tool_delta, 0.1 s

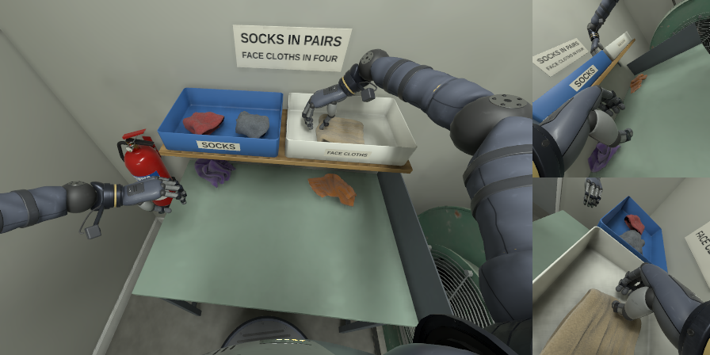R 164 448 572, -3 100 1, -99 -3 14, 19, tips 15 30 124, 21 64 126, 4 64 125, -12 64 122, -28 66 109. L -272 555 336, 39 91 17, -83 42 -37, 40, tips 15 -19 124, 21 -74 125, 4 -75 125, -13 -75 122, -28 -77 109. Base. Head -6 52. Camera 1617, 0 78 62, 100 0 0

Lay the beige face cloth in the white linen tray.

R500507498485500500493t500504499i500498499m500499500r500497500l500497500 L499501500500500500501t500500500i500500500m500500500r500500500l500500500 B500500500 E499500
